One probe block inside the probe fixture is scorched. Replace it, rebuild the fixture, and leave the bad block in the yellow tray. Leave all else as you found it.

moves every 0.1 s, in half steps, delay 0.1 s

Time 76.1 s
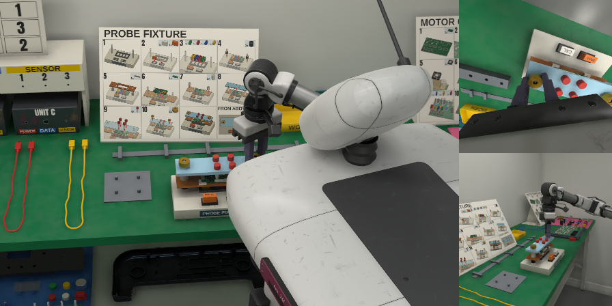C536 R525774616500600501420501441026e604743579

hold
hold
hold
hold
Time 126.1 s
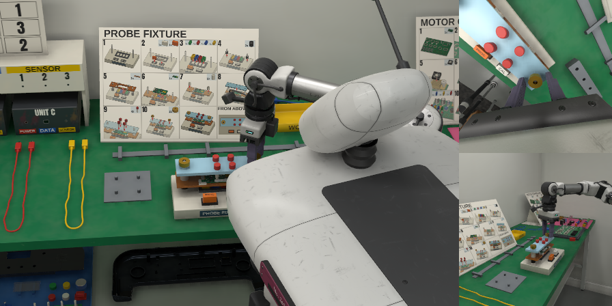C536 R525773616499600501543500590041e604718570

R498500499499562502500
R500500500499554502500
R502500501500530500500
hold
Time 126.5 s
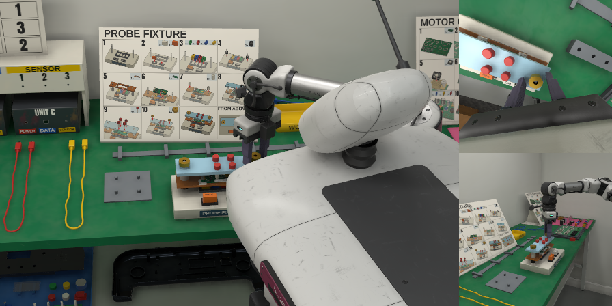C536 R525774615499600501578501563041e603713568

R500500500
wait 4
R500500500500500500497
hold
hold
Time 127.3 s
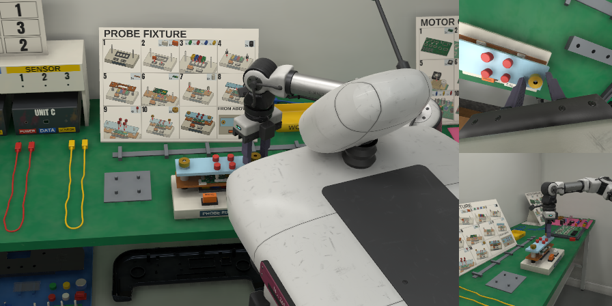C536 R525774615499600501580500560041e603713568

hold
R500500500500500500497
hold
R500500500500500500497
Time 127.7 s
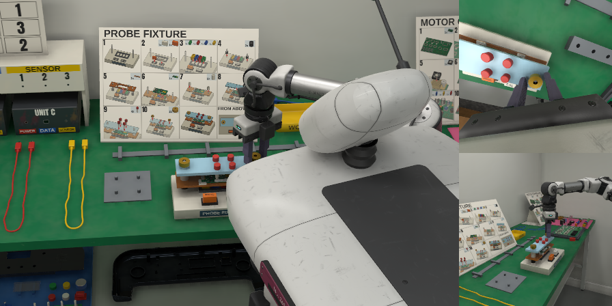C536 R525774615499600501580500560035e603713568

hold
R500500500500500500497
hold
R500500500500500500497
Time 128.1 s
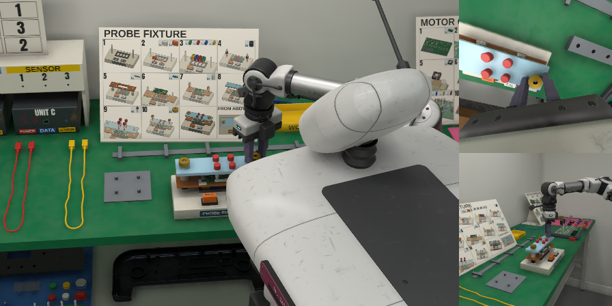C536 R525774615499600501580500560029e603713568

hold
R500500500500500500497
hold
hold
hold
R500500500500500500497
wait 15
R500500500500488500500
R500500500500456500500
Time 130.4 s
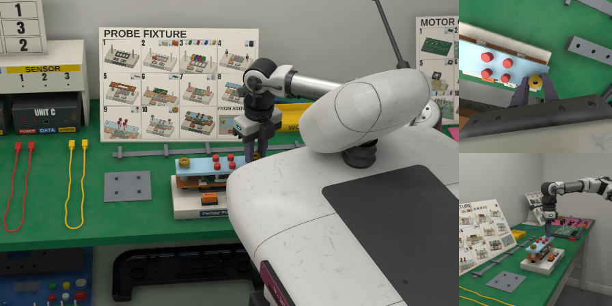C536 R525774615499600501580500561026e603713568

R500500500500430500500
R500500500501422498500
R500500500501420498500
R500500500500420500500
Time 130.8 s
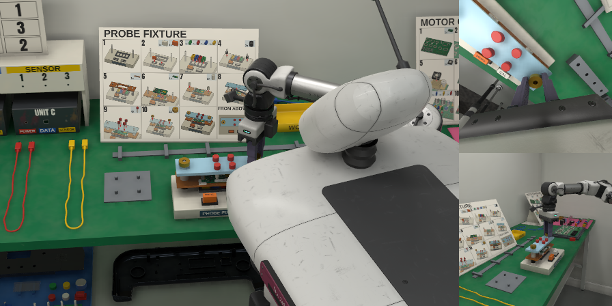C536 R525773615500600501541499591026e604717570

R500500500500420500500
R500500500501420498500
R500500500501418498500
R500500500500418500500
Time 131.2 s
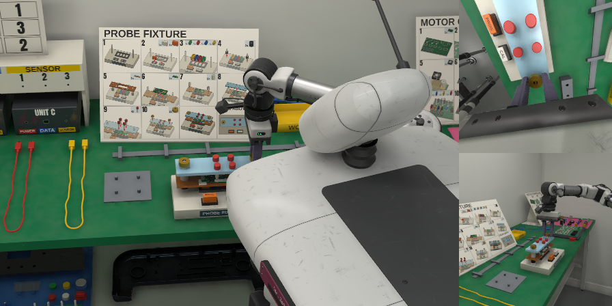C536 R525773615500600501482499598026e605723573

R500500500500420500500
R501500498501420498500
R498500499501420498500
R500500500500420500500
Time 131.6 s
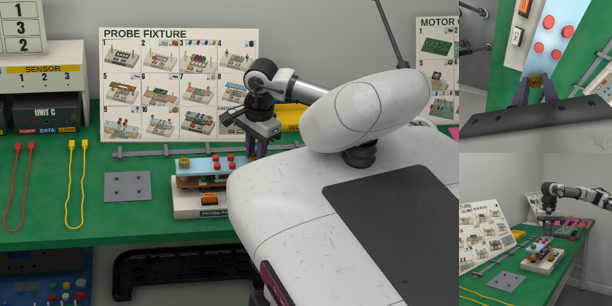C536 R525773615500600501430499571026e605729574

R500500500500420500500
R500500500500420500500
R500500500501420498500
R500500500501420498500
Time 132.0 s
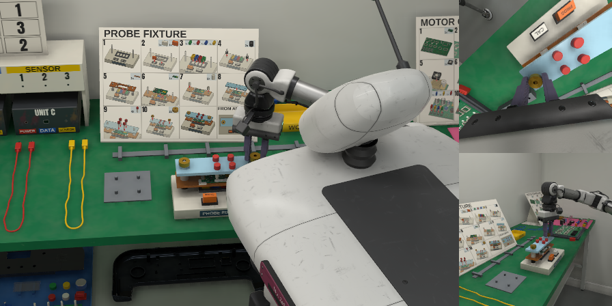C536 R525773615499600501402499519026e605734576

R500500500501420498500
R500500500501420498500
R501500498501420498500
R500500500500432500500
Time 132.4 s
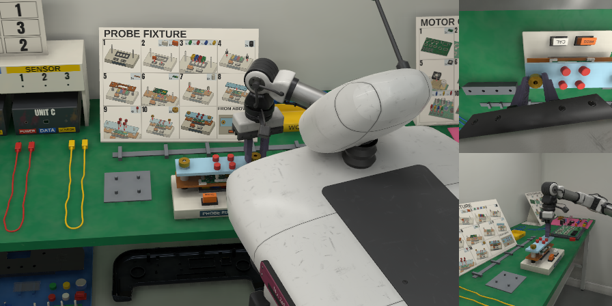C536 R525773615500600502408500461026e605738577

R500500500498462499500
hold
hold
R500500500500500500500
